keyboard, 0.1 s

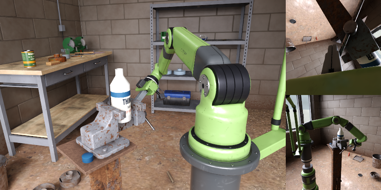R -56 320 830, -58 61 -54, 46 -29 -84, 0. Camera 1193, -1 30 95, 100 3 0

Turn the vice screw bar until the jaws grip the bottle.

> d10 r11 s15
